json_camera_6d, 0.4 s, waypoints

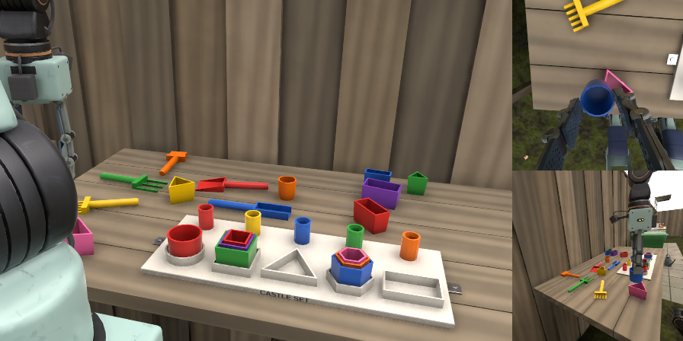R -347 -3 748, -2 92 38, 100 -1 7, 48. Base. Camera 1202, 1 -92 -39
{"arm": {"position": [-0.347, -0.003, 0.748], "rotation": [-0.072, -0.384, 0.921, 0.997, -0.010, 0.074], "gripper": 0.048}, "base": [0.000, 0.000, 0.000]}

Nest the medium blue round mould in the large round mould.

{"arm": {"position": [-0.183, 0.011, 0.721], "rotation": [-0.055, -0.384, 0.922, 0.998, -0.003, 0.058], "gripper": 0.043}, "base": [0.000, 0.000, 0.000]}
